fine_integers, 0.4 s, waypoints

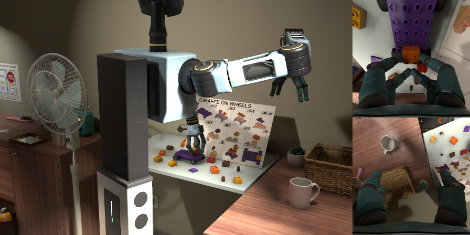R 491 -256 388, 0 0 -100, 0 100 0, 112, tips 19 -66 131, 19 66 131, -19 66 131, -19 -66 131. L 419 179 55, 5 -23 -97, 95 31 -2, 25, tips 18 20 130, 19 -21 130, -19 -5 130, -19 5 130. Base. Camera -842 -1188 721, 61 75 -26, 77 -64 0
49108,-25623,38775,-2,-31397,-2,11170,1858,-6584,13116,1857,6568,13122,-1857,6568,13122,-1857,-6568,13122,41932,17871,5495,17382,23882,-2290,2457,1850,1986,12967,1857,-2091,13031,-1857,-474,12967,-1857,479,12964,0,0,0

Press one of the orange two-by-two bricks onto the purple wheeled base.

49130,-25617,38760,-8,-31407,7,11170,1858,-6583,13117,1857,6567,13123,-1857,6567,13122,-1857,-6567,13122,41938,17862,5367,17379,23875,-2308,3787,1849,2931,12982,1857,-3008,13062,-1857,-1728,13023,-1857,1733,13020,16,-2,-1
